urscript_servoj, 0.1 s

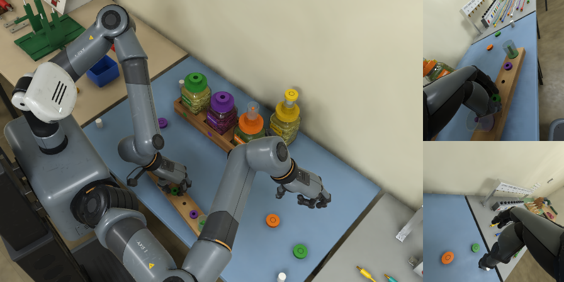R joints 131 113 -121 129 72 -85 82, 499 -420 250, -1 0 -100, 71 -70 -1, 85, tips 17 -4 124, 28 97 125, 6 98 124, -13 40 66. L joints 116 30 -98 127 -122 54 -81, 305 -113 43, 0 -1 -100, -77 64 -1, 19, tips 17 -27 124, 25 -62 125, 6 -64 125, -13 -40 67. Torso joints 549. Base. Camera -1 -706 1207, 35 47 -81, 81 -58 1
servoj([2.2889, 1.9674, -2.1072, 2.2455, 1.2480, -1.4846, 1.4246]) # right
rq_move(29) # right
set_thumb([0.017, -0.004, 0.124]) # right
set_index([0.028, 0.097, 0.125]) # right
set_middle([0.006, 0.098, 0.124]) # right
set_ring([-0.013, 0.040, 0.066]) # right
servoj([2.0267, 0.5248, -1.7078, 2.2152, -2.1281, 0.9503, -1.4210]) # left
rq_move(204) # left
set_thumb([0.017, -0.027, 0.124]) # left
set_index([0.025, -0.062, 0.125]) # left
set_middle([0.006, -0.064, 0.125]) # left
set_ring([-0.013, -0.040, 0.067]) # left
set_torso([0.549])
set_base([0.000, 0.000, 0.0000])

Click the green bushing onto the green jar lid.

servoj([2.0264, 0.5247, -1.7080, 2.2168, -2.1296, 0.9510, -1.4192]) # left
rq_move(247) # left
set_thumb([0.018, -0.034, 0.122]) # left
set_index([0.025, -0.060, 0.124]) # left
set_middle([0.006, -0.059, 0.124]) # left
set_ring([-0.013, -0.040, 0.064]) # left
set_base([0.000, 0.000, -0.0003])
